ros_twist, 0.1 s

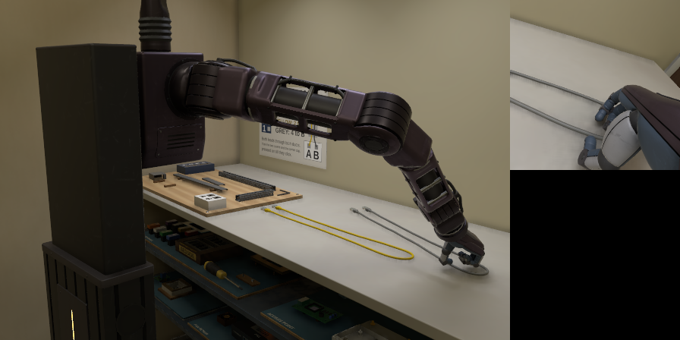R 516 -450 858, 19 29 -94, 83 -55 0, 13, tips 14 21 90, 14 58 91, 5 37 63, -8 33 55, -18 33 50. Base. Camera -538 -911 1287, 68 71 -20, 72 -69 0

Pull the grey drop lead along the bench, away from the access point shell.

twist: {linear: {x: -0.003, y: 0.001, z: -0.019}, angular: {x: 0.00, y: 0.00, z: 0.00}}
gripper: {position: 0.014}
thumb: {thumb_x: 0.000, thumb_y: 0.000, thumb_z: 0.000}
index: {index_x: 0.000, index_y: 0.000, index_z: 0.000}
middle: {middle_x: 0.000, middle_y: 0.000, middle_z: 0.000}
ring: {ring_x: 0.000, ring_y: 0.000, ring_z: 0.000}
little: {little_x: 0.000, little_y: 0.000, little_z: 0.000}
cmd_vel: {linear: {x: 0.000, y: 0.000}, angular: {z: 0.00}}
